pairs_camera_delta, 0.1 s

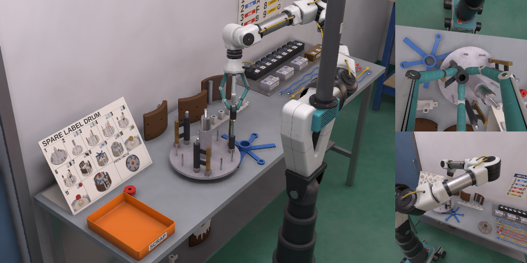R 143 -93 2299, 1 94 35, -91 16 -40, 19, tips 0 -14 198, 13 8 199, -15 9 199. Base. Camera 1463, 1 -83 -56

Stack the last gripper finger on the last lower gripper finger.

position x=+0 y=+5 z=+5 rotation rx=+1.7 ry=-2.5 rz=-0.8 grip=-15 thumb thumb_x=+0 thumb_y=+18 thumb_z=-6 index index_x=-26 index_y=-16 index_z=-12 middle middle_x=+27 middle_y=-15 middle_z=-12
